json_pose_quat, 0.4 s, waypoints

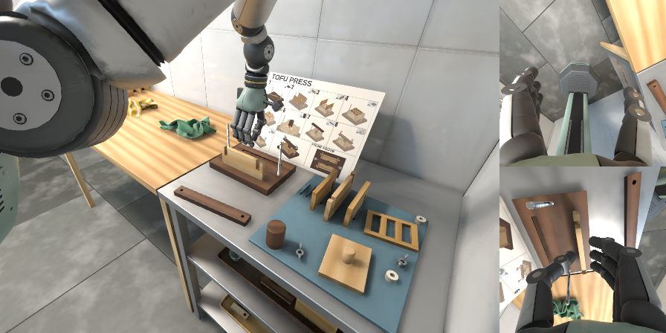R 435 -514 157, -4 10 -99, -59 80 10, 20, tips 0 -20 145, 23 18 147, 0 18 147, -23 19 147. L 485 -12 189, 0 0 -100, 0 -100 0, 126, tips 0 76 145, 23 -74 147, 0 -74 147, -23 -74 147. Base. Camera -195 -368 483, 81 -19 -55, -22 -97 0
{"right": {"position": [0.435, -0.514, 0.157], "rotation": [0.005, 0.312, -0.949, -0.053], "gripper": 0.020, "thumb": [0.000, -0.020, 0.145], "index": [0.023, 0.018, 0.147], "middle": [0.000, 0.018, 0.147], "ring": [-0.023, 0.019, 0.147]}, "left": {"position": [0.485, -0.012, 0.189], "rotation": [0.001, -1.000, 0.000, 0.001], "gripper": 0.126, "thumb": [0.000, 0.076, 0.145], "index": [0.023, -0.074, 0.147], "middle": [0.000, -0.074, 0.147], "ring": [-0.023, -0.074, 0.147]}, "base": [0.000, 0.000, 0.000]}

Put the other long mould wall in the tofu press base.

{"right": {"position": [0.381, -0.569, 0.176], "rotation": [0.003, 0.105, -0.994, -0.041], "gripper": 0.021, "thumb": [0.000, -0.021, 0.145], "index": [0.023, 0.018, 0.146], "middle": [0.000, 0.019, 0.147]}, "left": {"position": [0.486, -0.012, 0.189], "rotation": [0.000, -1.000, 0.000, 0.001]}}
